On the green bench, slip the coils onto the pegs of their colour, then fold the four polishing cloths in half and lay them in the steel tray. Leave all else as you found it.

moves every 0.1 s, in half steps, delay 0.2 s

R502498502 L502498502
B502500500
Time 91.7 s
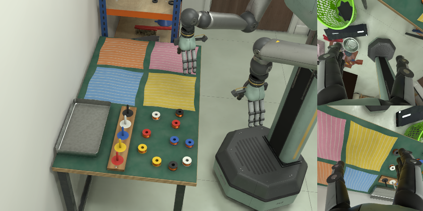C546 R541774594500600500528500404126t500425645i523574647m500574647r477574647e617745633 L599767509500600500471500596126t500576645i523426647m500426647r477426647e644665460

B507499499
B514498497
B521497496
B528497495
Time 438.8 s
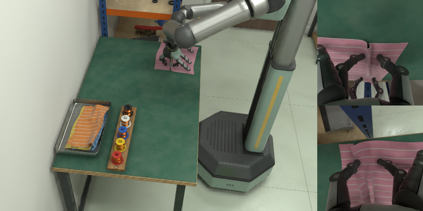C546 R534819681498596528599505487041t500466646i523603629m500525646r477603629e615763700 L527819642498596528401494513028t500526645i523399630m500479645r477398629e536714557

Rm500504503
Lm500492503
Rt500503499 Lm500491503
hold
Rm500503502 L504504502m500490503
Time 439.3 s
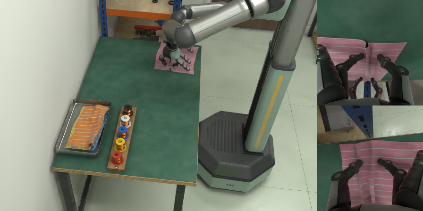C546 R534819681498596528599505487035t500473645i523603629m500525647r477603629e615763699 L527819642498596528401494513030t500526645i523399630m500478646r477398629e536714557

hold
Lm500489503
R502508502500500500500m500503502 L504502502500500498500t500503500m500485502
R502508502500500498500 L504500502500500496500t500507500m500480502
R500508502500502496500m500502502 L502498500500502494500t500510500m500476501
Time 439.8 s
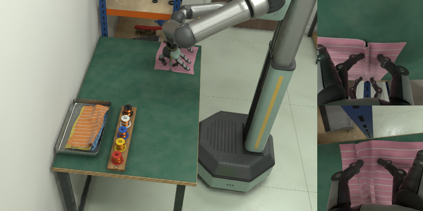C546 R534819681499596528599505487033t500475645i523603629m500525647r477603629e615763699 L527819642498596528401494513030t500526645i523399630m500478646r477398629e536714557

R500508502500502494500 L502496498500502494500t500512500m500475499
R500506502500502496500 L500494498500502494500t500512500m500478497
R500506502500502496500 L498492500500502494500t500513500m500493499
R500506502500502496500 L498492500497502492500m500503500
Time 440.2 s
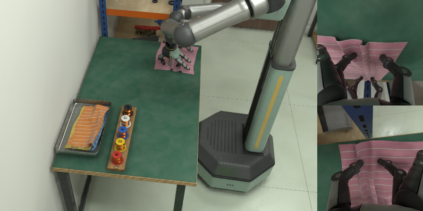C546 R534819681503596527599501486033t500475645i523603629m500525647r477603629e613763696 L527818642503596528401499514066t500536645i523399630m500452647r477398629e535713557

R502506502500502496500t500499500m500500501 L498492500497502492500m500507501
R502506500500502494500t500499501 L498492500500502494500m500506500
R502506500500502494500m500499500 L500496500500502496500
R502506500500502494500t500498501
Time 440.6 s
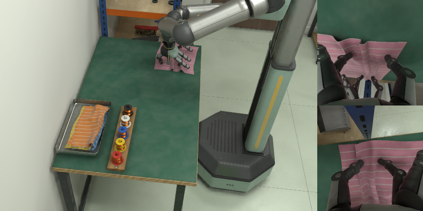C546 R533819681507596527599497485033t500475644i523603629m500526648r477603629e611763694 L526817642508596527401504515077t500546645i523399630m500452647r477398629e535712559

R502506502499502492500m500498499 L500500502500500498500
R502506502499500492500t500497502m500498499 L500500500500500496500
R502506502499500492500t500496502
R502506502 L500502500
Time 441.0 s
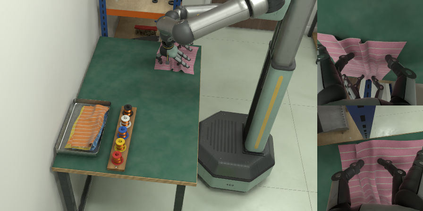C546 R533819681511596527598493483031t500477644i523603629m500525648r477603629e609762692 L526817642511596527402507516075t500547645i523399630m500454646r477398629e534712560

R502508502t500495502 L500506502
R502508502t500494502 L502508502
R500508502t500493502 L500508500
Rt500492502 L498506500
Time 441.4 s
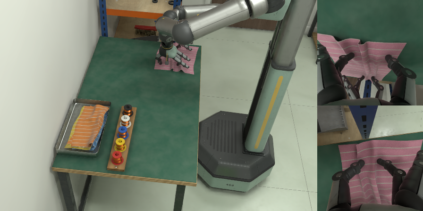C546 R532819681513595527598491483029t500478644i523603629m500524647r477603629e608762692 L526818642512596526402507516075t500547645i523399630m500454646r477398629e535712560

R498506502t500491503 L494506500t500501500
Rt500490503 L490506501t500502500
R496506502t500489503 L486506501
Rt500488503 L482504501t500506500
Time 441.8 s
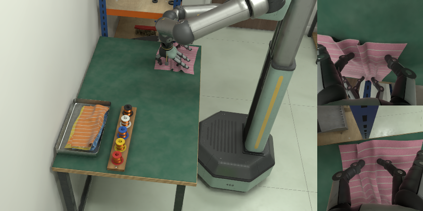C546 R532819682513595527598491483028t500479644i523603629m500524647r477603629e607762692 L525818642511596527402507516073t500544645i523399630m500454646r477398629e535713561

R494506502t500486503 L480504501500500498500t500508500
L482504503t500509500
R496506502t500484503 L482504503t500510500
L482504501t500510500
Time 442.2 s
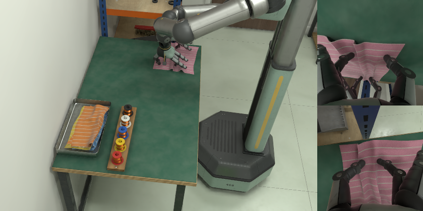C546 R531819682514595527598491483028t500479644i523603629m500524647r477603629e606762692 L522818642511596527402507517071t500543645i523399630m500454646r477398629e534712562

R498502502t500483503 L484504501t500510500
R498500502t500483503 L482506501t500510500
R500500502t500485503 L482506501
R502498500 L482504501t500510500
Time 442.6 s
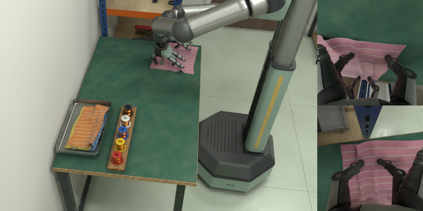C546 R531818682514595527598491483033t500474645i523603629m500524647r477603629e606762691 L519818643511596527402507517074t500546644i523399630m500454646r477398629e534712564

R502496500t500492502 L482504501
R502496500t500495501 L488500499t500510500
R502494500t500499500 L494494498
R502492500t500502500 L500488498
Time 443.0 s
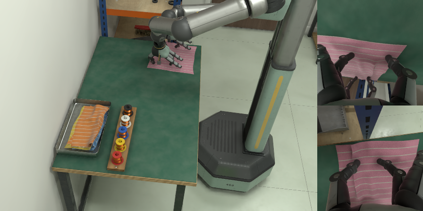C546 R531818682514595527598490483042t500465647i523603629m500524647r477603629e606762691 L516818643511596527402507517075t500547645i523399630m500454646r477398629e533712565

R504492500t500507499 L504484500t500498500
Rt500510498 L504488500t500494500e494488504
Lt500493500
R502498500
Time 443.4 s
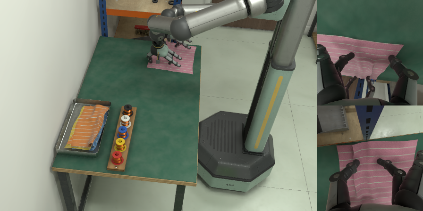C546 R531816682514595527598490483040t500467647i523603629m500524647r477603629e607762690 L515816643512596527402508516082t500554645i523398630m500454646r477398629e533710565

R500498500t500503499
Lt500501500i500499499m500501500
L508498499t500498500m500505500
R506500500 L516498499t500495500m500508500
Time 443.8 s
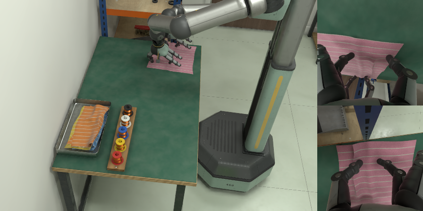C546 R531816682514595527598490483033t500473645i523603629m500524647r477603629e607762690 L515816643512596527402508516077t500549645i523398630m500454646r477398629e532709565

L520500499t500491500m500510500
R506500500 L522500499500502498500t500489500m500511500
R506500500500502500500 L522498499t500490500m500512500
R506500502 L522498499t500490500m500512500
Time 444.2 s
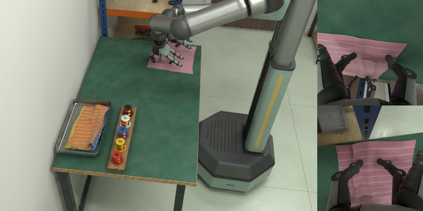C546 R532816682514595527598490483033t500474645i523603629m500524647r477603629e607762690 L518816643512596527402508517064t500544645i523399631m500462646r477398629e533710564

L524500498500500498500t500489500m500505500
R506498500 L524500498t500489500m500505500
R508500499500500498500 L522498499t500498500m500504500
L522498499t500499500m500500501
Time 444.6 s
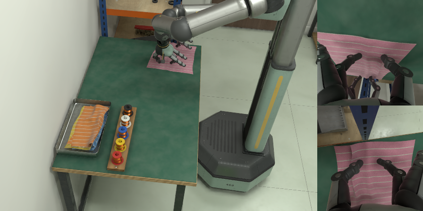C546 R532816682515595527598490482033t500474645i523603629m500524647r477603629e608762690 L522816643513595526402509517043t500534645i523399631m500473646r477398629e533710562

R504502500 L518502499500500498500t500498500m500501500
R504504500 L514508499m500503499
R504508502 L508510499t500492498i500501500m500512496r500502502
R504508502 L504510500t500498500i500498498m500501500r500500499
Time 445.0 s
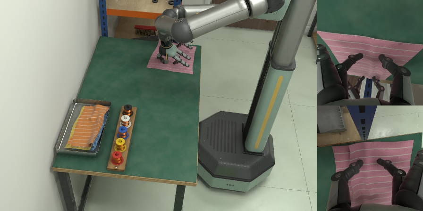C546 R533817682516595526598489482033t500474645i523603629m500524647r477603629e608762690 L527816642515595526402510517036t500529645i523399631m500475647r477398629e534712561

R504508500 L502508502t500499500i500496497m500497501
R502508500498500498500 L502508502i500497498r500498498
R504510500 L504508500500502498500i500497497r500498498
R504510500500500498500 L504506500t500501501
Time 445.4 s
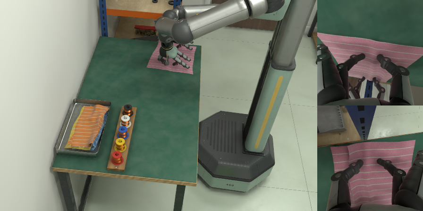C546 R533818682515595527598489482032t500474645i523603629m500524647r477603629e608762691 L527818642514595526402510517029t500525644i523399631m500478646r477401632e534712562

Li500498498r500496496
Rt500499501 Lr500496496
Lt500502502
R510508497 L508506499t500503502
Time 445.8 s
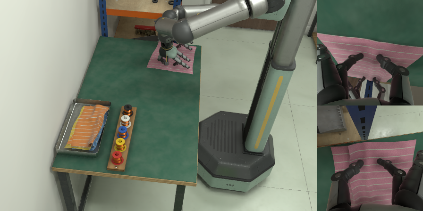C546 R533818682515595526598490482031t500475644i523603629m500524647r477603629e608762691 L527818642515595526402510518030t500524644i523400631m500476646r477401632e534712562

R514508497t500498502 L514506499
R516508497 L518506499t500503502
R518510497 L520508499
R520510497 L520508499
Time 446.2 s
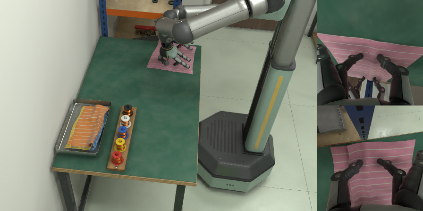C546 R534818682515595526598490482034t500472645i523603629m500524647r477603629e609763691 L528818642514595526402510517033t500527645i523399631m500476646r477401632e534712561

R522512499t500504500 L522510499
R522512499 L524510498t500497500
R522512499t500509499 L526510498t500495499
R524512498t500511498 L526510498t500492499
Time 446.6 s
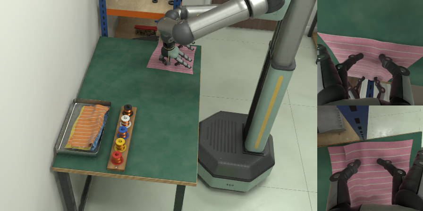C546 R536818681514595526598491482039t500467646i523603629m500524647r477603629e612763691 L529818642513595527402509517038t500532647i523399631m500476646r477401632e535713560

R524512498t500512498 L526510496t500491498
R522512501499500492500t500513498 L524510496t500490498
R520510501t500512498 L522508495498500494500t500490498
R520510501t500511498 L522508495t500493498i500499499r500496497
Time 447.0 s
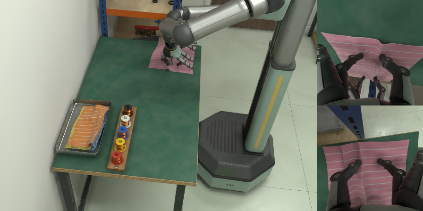C546 R539818681514595526598490482035t500472645i523603629m500524647r477603629e614764690 L532818642514595527402509517036t500530646i523399631m500476646r477401632e535713559

R520510501 L520506497t500493498m500508498r500497498
R516508501 L518506497t500491498i500503502m500515496r500501501
R512508501t500505499 Lt500490497i500506505m500515495r500506505
Rt500503499 Lt500493499i500507505m500508498r500508507
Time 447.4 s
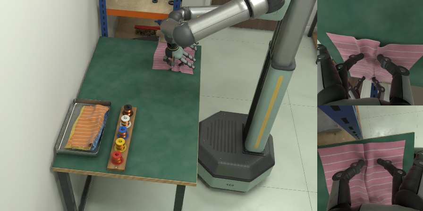C546 R541818681515595526598489482028t500478644i523603629m500524647r477603629e616764690 L535818641515595526402510517024t500524644i523401632m500483645r477399631e536714558

Rt500502500 Lt500504502i500497497m500488504r500496496
Rt500501500 Lt500508503i500493495r500495496
Lt500509503m500488503r500492493
Rt500500501 Lt500509503m500494501r500496496
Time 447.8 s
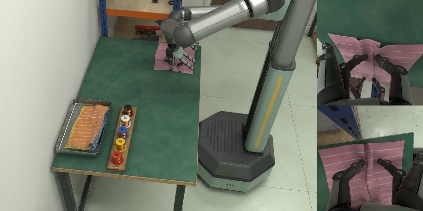C546 R541818681516595526598489482028t500478644i523603629m500524647r477603629e616764690 L535819641516595526402511517018t500520643i523408638m500484645r477404635e536714559

Rt500500501 Lt500509502i500495495m500495500r500497497
Rt500499500 Lt500510502m500498500
Rt500499500 Lr500499499
Rt500498500 Lt500511502
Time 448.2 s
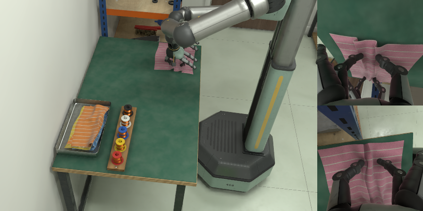C546 R542818680516595526598489482029t500477645i523603629m500524647r477603629e616764690 L536818641516595526402511517029t500522644i523399630m500475646r477398629e536714558

Rt500498501
Rt500498501 L498504500500500502500t500512503
Rt500497501 L498504500500500504500
R504506502 L498504500500498504500
Rt500496502 Lt500511502
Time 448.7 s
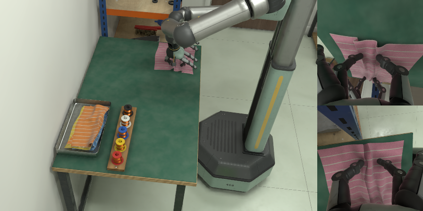C546 R542818680516595526598489482030t500477644i523603629m500524647r477603629e616764690 L536818641515595526402511518031t500524644i523398629m500475646r477398629e536714558

R502506502500500500500 L498506500500498502500t500511502
Rt500496502 L498506500500498504500t500511502
Rt500495502
L498504500498500504500
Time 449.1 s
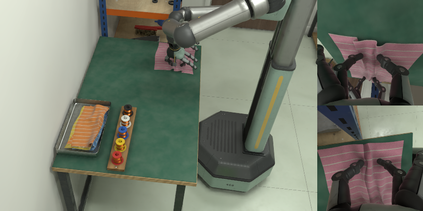C546 R542818680515595526598489482030t500477644i523603629m500524647r477603629e616764690 L536818641512596527402508517032t500525645i523398629m500475646r477398629e536714557

R502506502t500494502
L498504500500498502500t500510502
Rt500493502 L498504500500498504500
hold
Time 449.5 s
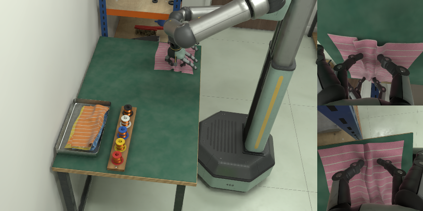C546 R542818680515595526598489482030t500477644i523603629m500524647r477603629e616764690 L536819641510596526401506516034t500527645i523398629m500475646r477398629e536714557

Rt500492502 Lt500507502
hold
Rt500492502 Lt500506502
R500506502500498500500t500498501m500497499 Lt500505501
R498504502t500503501m500494500
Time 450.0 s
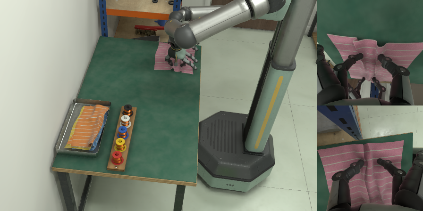C546 R542818680515595526598489482030t500476645i523603629m500524647r477603629e616764690 L536819641508596527401504516035t500528646i523398629m500475646r477398629e536714557

R498504502t500504501m500494500 Lt500504501
R496504502t500504500m500495500
R498502502498500500500t500505500m500494500 Lt500504501
R498502500t500504500m500494500
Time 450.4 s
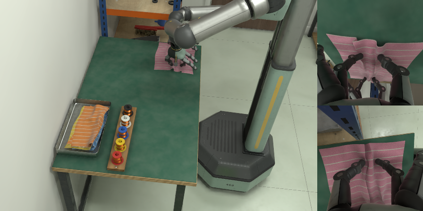C546 R541818681515595527598490483020t500481645i523603629m500518647r477603629e616764690 L536819641508596527401504516034t500527645i523398629m500475646r477398629e536714557

R498500500500500500500t500504501m500494500 Lt500504501
R498500500t500504500m500494499 L502502498t500503501
R498500502t500505500m500494500
R498500502500500502500t500505500m500495500
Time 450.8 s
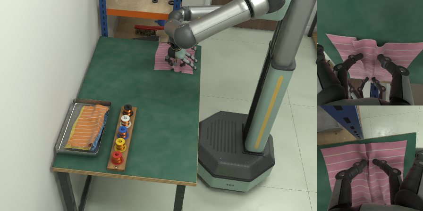C546 R540818681514595526598490483011t500484645i523603629m500512647r477603629e615764690 L536819641508596527401504516034t500527645i523398629m500475646r477398629e536714557

R500498500t500505500m500495500 L500502500500500498500t500502500
Rt500505500m500494500 Lt500501500
Rt500505500m500494500 L502500500
Rt500506500m500494500 L502500498
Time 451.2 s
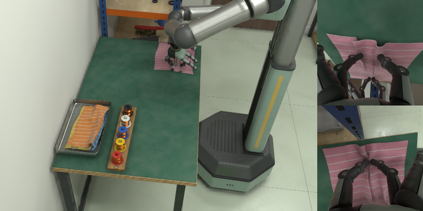C546 R539818681513596526598491483000t500489645i523603629m500507647r477603629e615764691 L536819641509596527401505516034t500527645i523398629m500475646r477398629e536714556

R502498502t500504499
Rt500507497i500498501m500488495r500499501 L500498500t500500501
Rt500513494i500495504m500480490r500496504 Lt500499500
Rt500516492i500494505m500475486r500493506 L502498500
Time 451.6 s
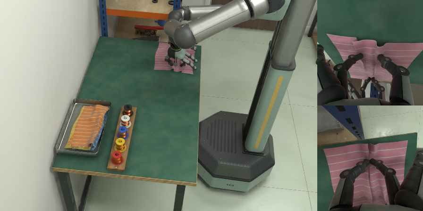C546 R539818681513596526598491483000t500490646i523602629m500506649r477603629e615764691 L536818641509596527401505516034t500528645i523398629m500475646r477398629e536714556

R502498500i500494505r500493506
Ri500494505r500494505 L502498500t500499499
Ri500493505r500493505
R502500500i500493504r500494504 Lt500499500
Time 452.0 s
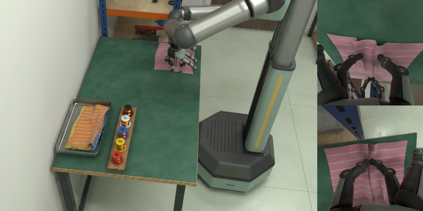C546 R540818681513596526598491483000t500490646i523595635m500505649r477596635e615764691 L536818641509596527401505516033t500527645i523398629m500475646r477398629e536714556

Ri500493504 L502498502
Ri500493504r500495503
Ri500493504r500495503
R502498500t500513493i500497502m500479488r500497502 L502498500500500498500
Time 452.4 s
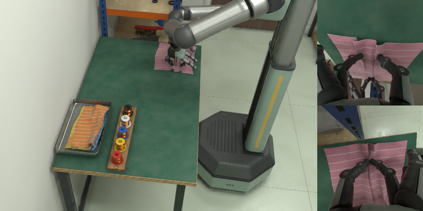C546 R540818681513596526598491483000t500490646i523587640m500505649r477589640e615764691 L536818641509596527401505516033t500526645i523398629m500475646r477398629e536714556

R504494500500500498500t500502497i500507496m500495494r500506496
R506492500500500496500t500489499i500513491m500512498r500514490 L500498500500502498500
R506492500500502496500t500484500i500513491m500518499r500514489 L500500500500502496500
R506494500500502496500t500484500i500511492m500520500
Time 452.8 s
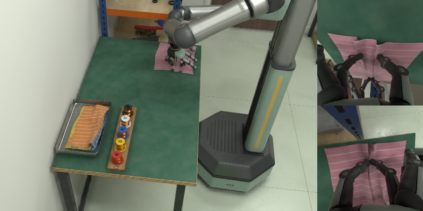C546 R540817681514595526598490483000t500490645i523587640m500506647r477589640e615764690 L536818641510596527401506516032t500526645i523398629m500475646r477398629e536714556

R504496500t500490500m500512500r500506495 L502498500500502496500
R504496500500500498500t500496500i500505496m500504500
R504498500500502496500 L500498500500500498500
L500498500500500496500
